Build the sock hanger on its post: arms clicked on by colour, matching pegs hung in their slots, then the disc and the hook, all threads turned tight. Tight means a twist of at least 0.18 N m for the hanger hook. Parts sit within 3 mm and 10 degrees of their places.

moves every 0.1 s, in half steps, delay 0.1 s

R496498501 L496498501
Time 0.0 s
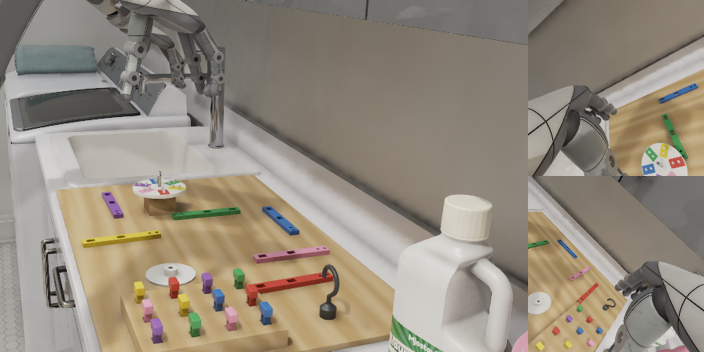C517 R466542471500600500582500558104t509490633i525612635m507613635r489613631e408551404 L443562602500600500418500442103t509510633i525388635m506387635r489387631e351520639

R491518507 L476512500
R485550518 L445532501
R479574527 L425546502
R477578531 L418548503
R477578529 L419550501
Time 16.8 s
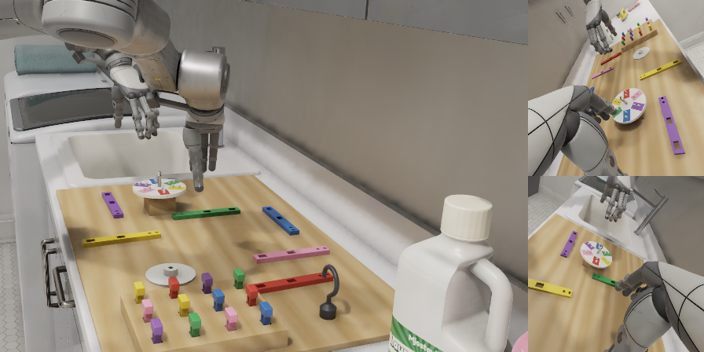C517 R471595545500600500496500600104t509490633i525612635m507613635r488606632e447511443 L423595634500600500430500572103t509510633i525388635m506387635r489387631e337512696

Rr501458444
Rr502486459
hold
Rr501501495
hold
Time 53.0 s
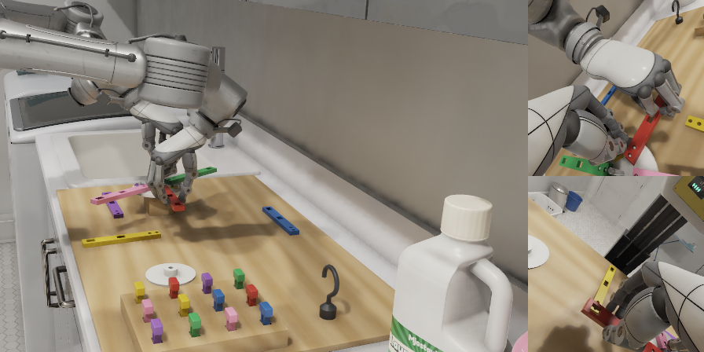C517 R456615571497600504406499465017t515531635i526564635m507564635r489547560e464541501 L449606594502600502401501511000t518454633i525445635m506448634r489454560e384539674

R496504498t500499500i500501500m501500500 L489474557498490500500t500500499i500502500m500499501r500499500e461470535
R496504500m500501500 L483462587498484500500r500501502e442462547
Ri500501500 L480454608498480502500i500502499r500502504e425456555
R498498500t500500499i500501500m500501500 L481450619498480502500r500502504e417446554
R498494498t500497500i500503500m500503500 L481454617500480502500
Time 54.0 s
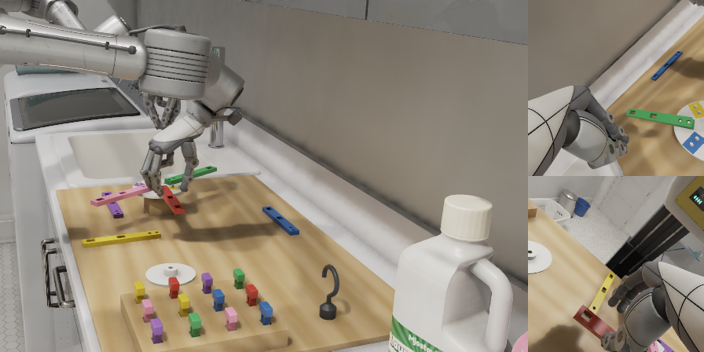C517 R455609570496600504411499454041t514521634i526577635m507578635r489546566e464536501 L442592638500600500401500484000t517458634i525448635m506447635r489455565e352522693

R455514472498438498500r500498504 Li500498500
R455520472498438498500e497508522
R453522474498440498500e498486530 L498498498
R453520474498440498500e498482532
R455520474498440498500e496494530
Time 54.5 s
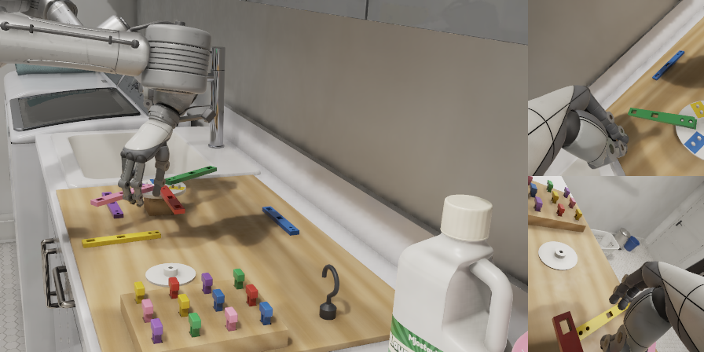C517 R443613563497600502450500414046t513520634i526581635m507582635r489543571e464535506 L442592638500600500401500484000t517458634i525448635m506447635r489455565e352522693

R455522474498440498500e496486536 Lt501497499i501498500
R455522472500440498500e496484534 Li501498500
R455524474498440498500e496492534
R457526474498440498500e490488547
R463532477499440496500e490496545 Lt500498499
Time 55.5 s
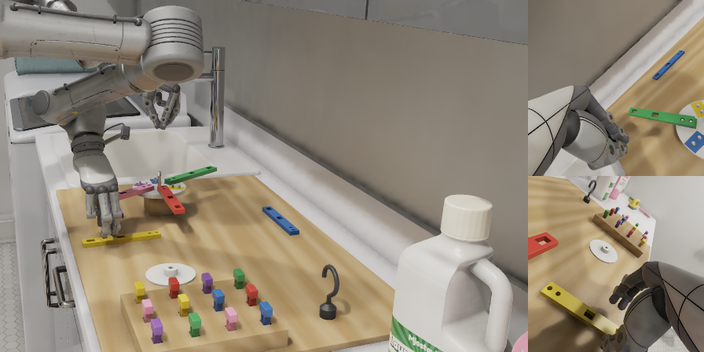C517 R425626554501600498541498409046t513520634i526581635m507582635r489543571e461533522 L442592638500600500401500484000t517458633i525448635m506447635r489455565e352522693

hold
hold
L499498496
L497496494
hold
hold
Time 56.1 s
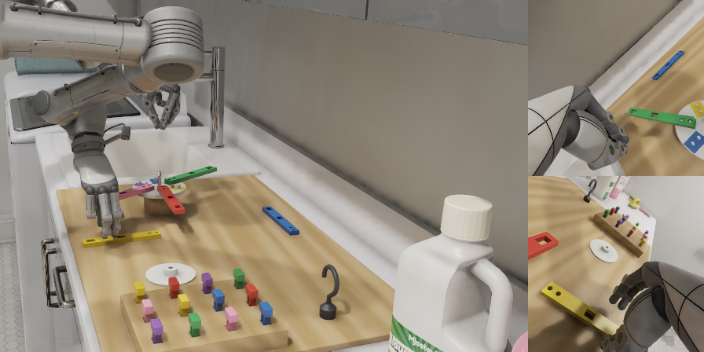C517 R426626554501600499541498409046t513520634i526581635m507582635r489543571e461533522 L442592637500600500401500484000t517458633i525448635m506447635r489455565e352522693

hold
R496512498t501504500i500497500m500496500
R496526498500502500500t501506500i500495500m500495500 L500496498
R498528498t501506500i500495500m500495500
R499520496t501505500i500495500m500495500
R499510496t501504500i500495500m500495500
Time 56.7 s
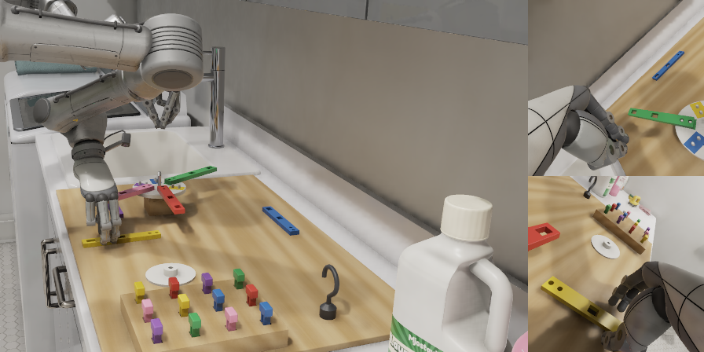C517 R425630554501600498540498408036t514525634i526577635m507577635r489543571e461536523 L442591638500600500401500484000t517458633i525448635m506447635r489455565e352522693

R498504498t501504500i500495500m500495500
Rt501505500i500495500m500495500 Lt501497499
Rt501505500i500495500m500495500
Rt501506500i500495500m500495500
Rt501506500i500495500m500494500
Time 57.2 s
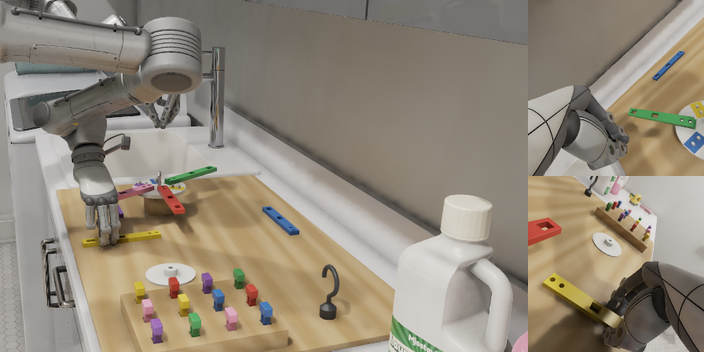C517 R425631554501600499540499408024t515529635i526569635m507569636r489543571e460537523 L442591638500600500401500484000t517458633i525448635m506447635r489455565e352522693

Rt501508500i500495500m500494500 L499498496
Rt501505499i500499500m500499500
Rt501511497i499498499m500498498r500500499
Rt502516495i499495498m500495497r500500497
Rt502519494i499493497m499493496
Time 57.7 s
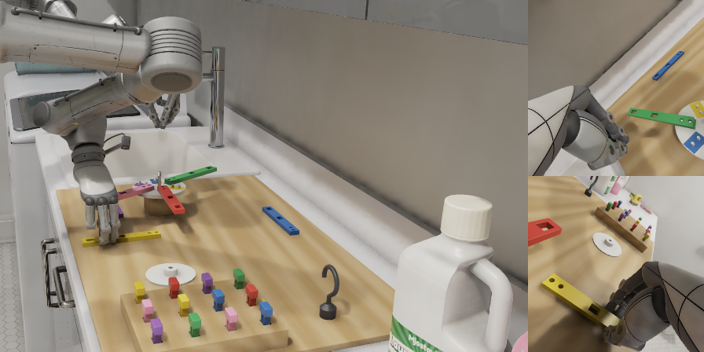C517 R425631554501600499540499408019t515530635i526566636m507565636r489543571e461537523 L442591637500600500401500484000t517458633i525448635m506447635r489455565e352522693

R501500494t502517495m499493497r500500497
R499490494498502500500t502517495i499492498m499492497r500500497
R499478496500508500500t502517495r500500497
R502464498510528503500t501517495r500501497
R506456501518548504500t501517495i498492497r500501497
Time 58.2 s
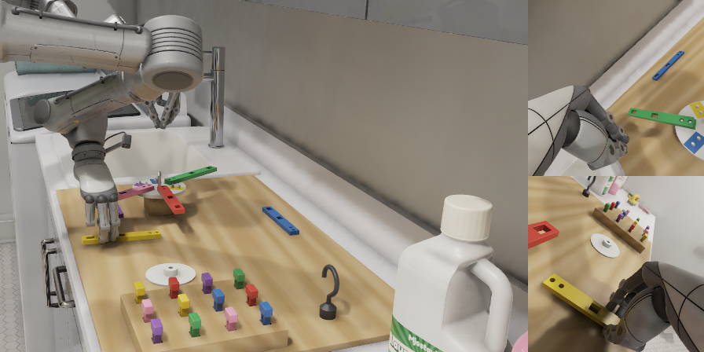C517 R425629554501600499538498407017t515532635i526565636m506565635r489543566e461536522 L442591637500600500401500484000t517458633i525448635m506447635r489455565e352522693

R512456503520560504500t501517495r500501497
R515460506522562503500t501517495r500501497
R521464513522562501500t501517496
R524468517520562499500t501517496r500501499
R528474522517562496500t501517496r500502499
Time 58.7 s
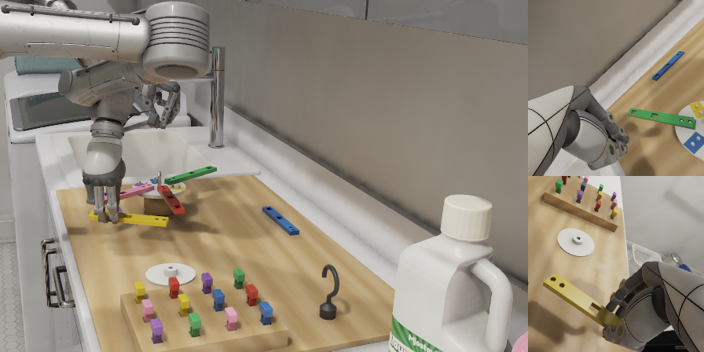C517 R429619556502599517487517402017t515532635i526565635m506565635r489545561e464529506 L442591637500600500401500484000t517458633i525448635m506447635r489455565e352522693

R529480524517562494500t501517495
R529486526515562492500t501517495
R529488526513562492500t501517495
R531488528509562491500t501517495
R529490528507560493500t501517495e501498494
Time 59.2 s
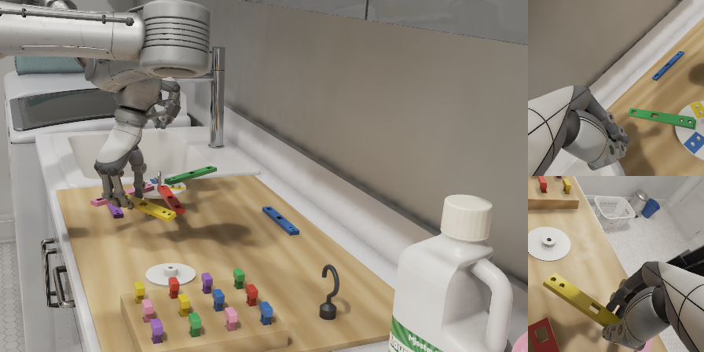C517 R438614564521595524438532429017t515532635i526565635m506565635r489547560e465528496 L442591637500600500401500484000t517458633i525448635m506447635r489455565e352522693

R531490530507560493500t501517495e500496498 Li500498500
R530490532505562493500t500517495e502496502
R532490532502562496500t500517495
R532490530502562498500t500517495
R532490530502562498500t500517495
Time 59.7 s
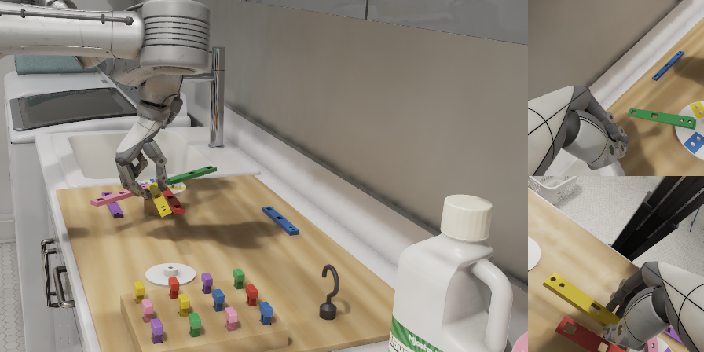C517 R447611572537592510411538475017t515532635i526565635m506565635r489547560e465527496 L442591637500600500401500484000t517458633i525448635m506447635r489455565e352522693

R532490530502562500500t500517495
R534490531501562504500t500517495
R536488531501562506500t500517495
R536488531503560506500t500517495e501500508 Li501497500
R536490531505560507500t500517495 Le506492497
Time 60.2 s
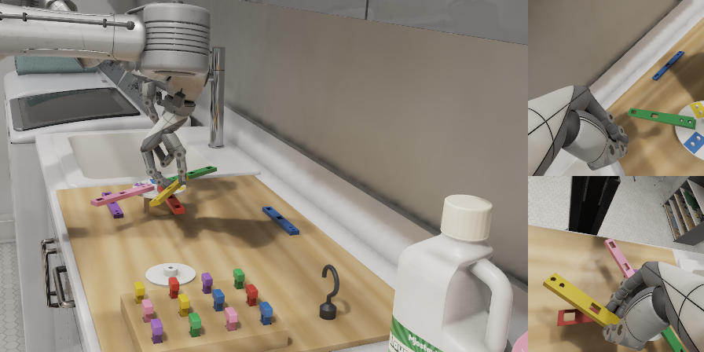C517 R457609580534593489411536528017t515532635i526565635m506565635r489547560e465528498 L442591637500600500401500484000t517458633i525448635m506447635r489455565e352522693

R539488529507562509500t500517495
R537488527511562509500t500517495
R535492525513562510500t499517495
R537490527515562510500t499517495 L501500492
R539492527517562508500t499517495 L515508462
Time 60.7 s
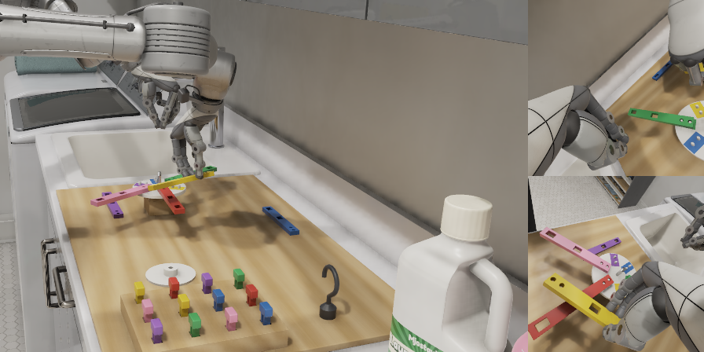C517 R466607588516597480439526575017t515532635i526565635m506565635r489547560e465529497 L442591637500600500401500484000t517458633i525448635m506447635r489455565e352521693

R539496525519560506500t499517495 L531518427
R538504521520560504500t499517495 L540522406
R536510519522562503500t499517495e499524478 L543524401e597536446
R526520515524562501500t499517495 L540524404e592528443
R515528510522558499500t499517495 L533524413500500500500
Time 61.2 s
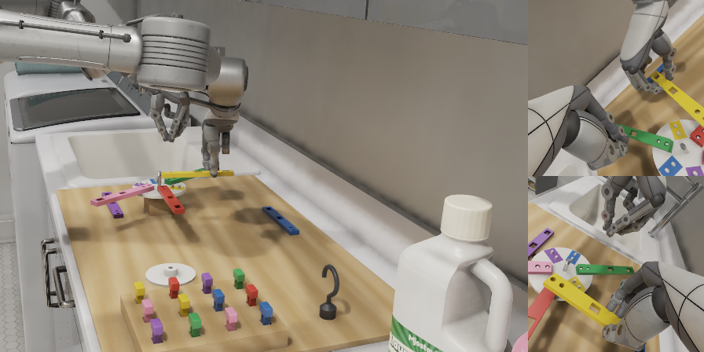C517 R476607596501600491489509599017t515532635i526565635m506565635r489547560e465533491 L450596620500600500401500484000t517458633i525448635m506447635r489455565e370528685

R503522504514536498500t499517495 L522528434
Rt499516495 L513528461
R494500501502502498500t499516495 L504518484
Rt499517495 L498508498
Rt498517495
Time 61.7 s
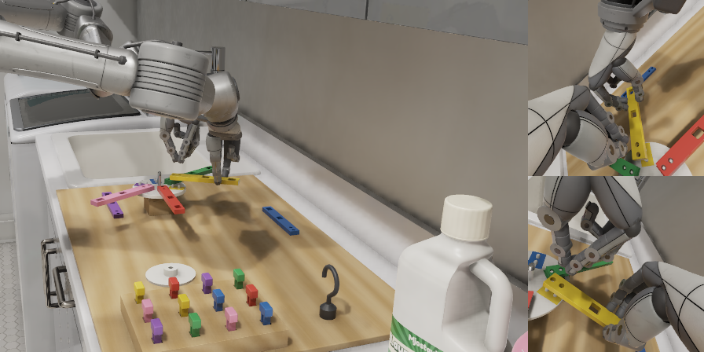C517 R479611598500600502517498599017t515532635i525565635m506565635r489547560e463541486 L457603605499600500401499484000t517458633i525448635m506447635r489455565e383535675

Rt498517495
Rt498517495 Li501497500
Rt498517495 Li501497500
Rt498517495 Li501497500
R496498500t498517495 L498498502i501497500
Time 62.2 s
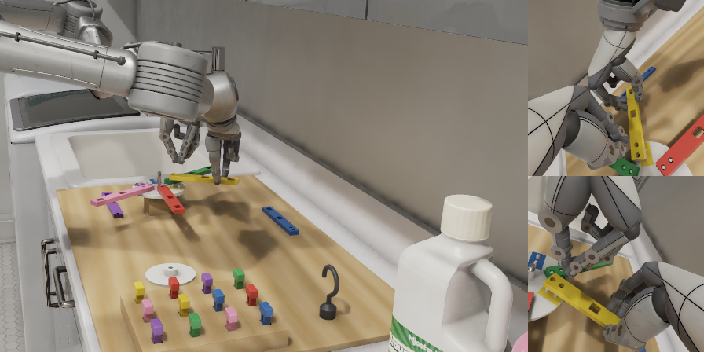C517 R479611598500600502517498599017t515532635i525565635m506565635r489547560e463542486 L457604605500600500401500484000t517458633i525448635m506447635r489455565e383535675

Rt498517495 Li501497500
R496498500t498517495
Rt498517495
Rt498517495
R498502500500498500500t498517495 L497498496
R498510502498494502500t497517495 L495500491
R498514502496494503500t497517495 L494506487
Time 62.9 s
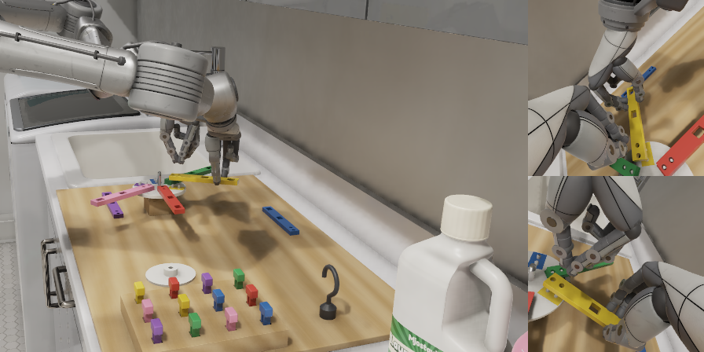C517 R479611598500600502516498599017t515532635i525565635m506565635r489547560e463542486 L456604605500600500401500484000t517458633i525448635m506447635r489455565e383535675

R498510500t497517495 L492512485
R498506500t497517495 L492516485502500498500
R498506500t497516495 L490520485
R496508498t497516495 L491524489
R496510498t497517495 L495524493
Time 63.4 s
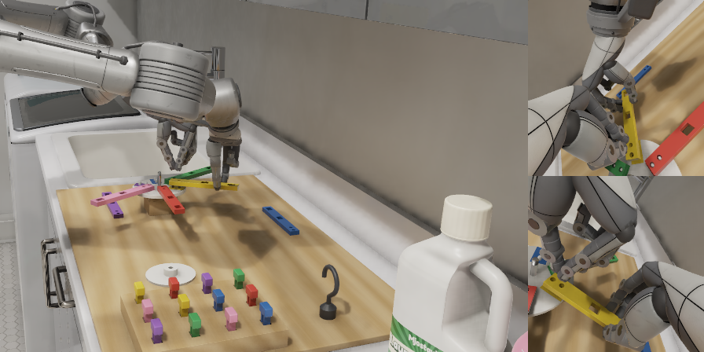C517 R479615598498600500514500599017t515532635i525565635m506565635r489547560e463542488 L455607602500600501401501484000t517458633i525448635m506447635r489455565e385539673

R498508500t497517495m500493497 L498520498
Rt497517495 L498518500
R498502500500500502500t497517495 L498518502e500510498
R498504500501500504500t497517495 L498514500e502506496
R498504500501500504500t497517495 L498508500
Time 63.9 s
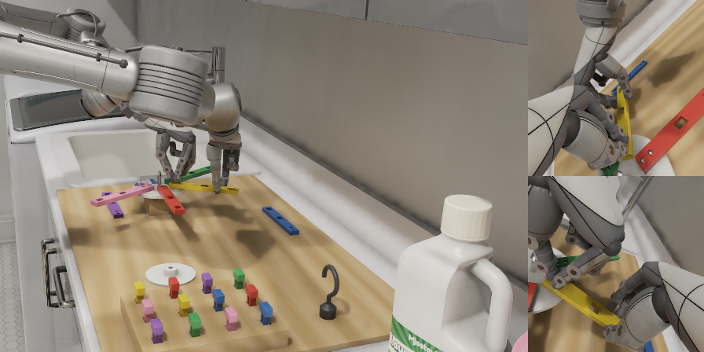C517 R479617598498600500514501599017t515532635i525565635m507565635r489547560e463543488 L455613601500600501401500483000t517458633i525448635m506447635r489455565e385543672

Rt497517495
Rt496517495 L496502500t501495499i500498500m500501499r500500501
Rt496517495 Lt502490497i499501499m500503498r500500499
Rt496517495 Lt502488496i499502498m500505497r500499498
Rt496517495i499493498 L498508500i500502498m500504498r500499497
R498500500500500502500t496517495 L498516500i500502498r500499497
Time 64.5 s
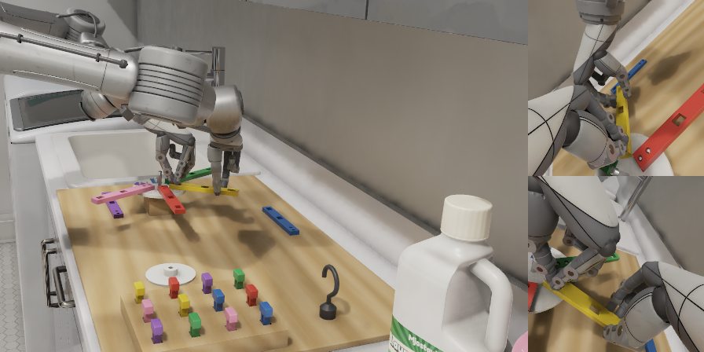C517 R479617598496600500514500599017t515532635i525565635m507565635r489547560e463543489 L455614601500600501401501484000t517457633i525448635m507449634r489455564e385543672

Rt496517495 L498524500t502489496
R498502500t496516495 L500530500t502490496i499501499r500499498
R498504500500500502500t496516495 L500532500i500501498
Rt496516495 L500532500t502492497i500500499m499502499r500499499
R498500500500500498500t496517495 L498522500t502489496i499502498m499503498
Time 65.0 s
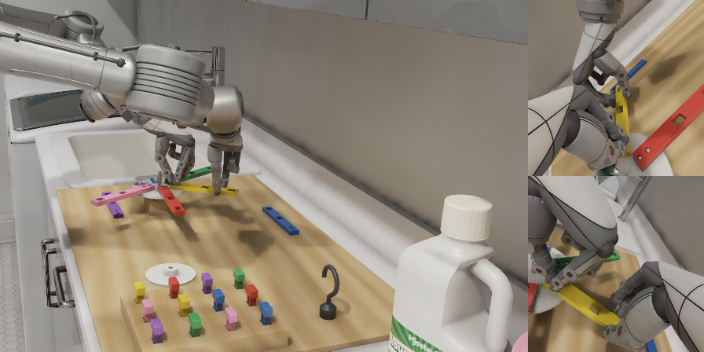C517 R479617598495600500514500599017t515531635i525565635m507565635r489547560e463543489 L455615601501600501401501484000t517457632i525448635m507449633r489453560e385545672

R496492501499500494500t496517495 L496502500t502488497
R496488501499500494500t496517495 L496476500e504478502
R496486500t496517495 L496448500t502489497i499504499r500501500e503458506
R494488497500500498500t496517495 L494442499t502490497i498506498
Rt496517495 L494468497t502490497
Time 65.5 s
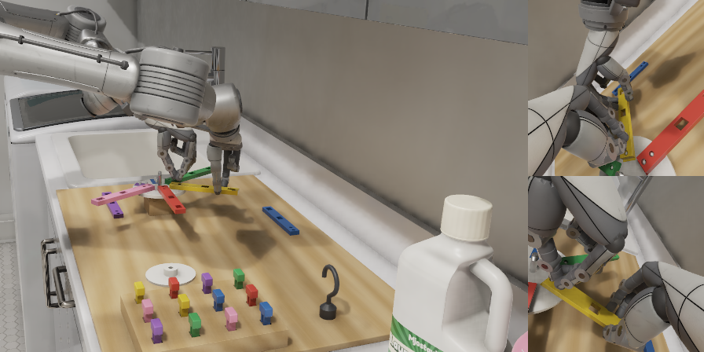C517 R479617598498600500514500599017t515532635i526565635m507565635r489547560e463543488 L455610601500600501401500484000t518454632i526445635m506449633r489453560e385540672

Rt496517495
Rt495517495 Lt501489496i498507497
Rt495517495 Lt501489496
Rt495517495 L498498500t501494498i498505498m500502499r500499499
Rt495517495 Lt500501500i499501500m500499501
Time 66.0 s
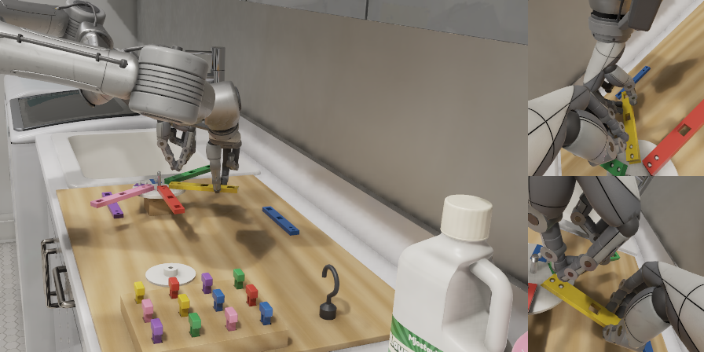C517 R479616598498600500514500599017t515532635i526565635m507565635r489547560e463543488 L455606601500600501401500483000t518454633i526446635m506448634r489454560e385538673

Rt496513496i499494498m500495498 Lm500499501r500500501
R498502500t499504499i500498499m500498499 Lt499506501i501495501m501493502r500502504
R498504500t500499500i500501500m500501500 L498496500t497517501i502483501m501482501r500502505
R498504500 Lt496524501i502475500m500478500r500503508
Ri500501500m500501500 Lt497519500i499480500m500479500r500501506
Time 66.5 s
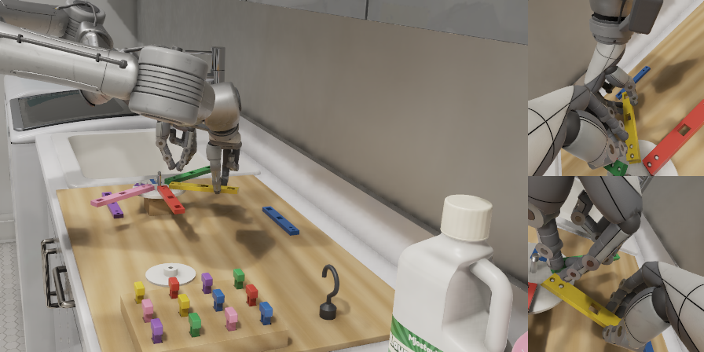C517 R479616598498600500514500599019t515530635i526566635m507565635r489547560e463543488 L455606601500600501401500484006t517462634i527439636m507439636r489455563e385538673

Rt500499500i500501500m500501500 Li498489499r500501506
R496492498t500497500i500503500m500503500 Lm500494500
R497464496500502500500t499494499i500507500m500508500r500498503e504474499
R496434485500508500500t499493499i500510500m500510500r500497507e504458482
R495424445500518498500t499496500r500497507e499458445
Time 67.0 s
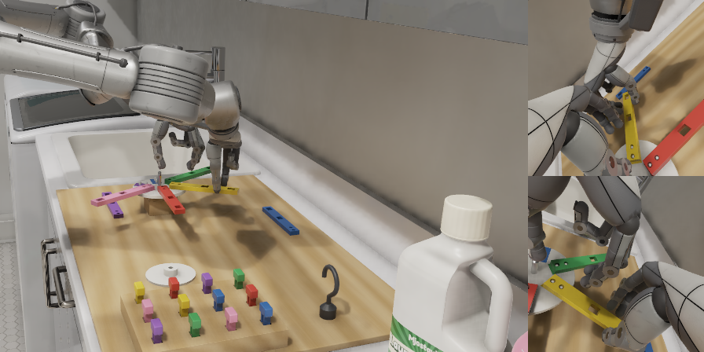C517 R479614598498600500515500599027t515527635i526570635m507570635r489546561e464542488 L455606601500600501401500484046t513481634i526419636m507419635r489457571e385538673

R494432403498528498500t500499500r500499506 L500498498
R493444376500532500500r500500504 L527502495500498500500
R492452368500534500500t500501500r500500503 L559504493500494500500
R494458368498534500500 L592508493500492500500e546504451
R496462371498534502500 L610508494500490498500e552504442
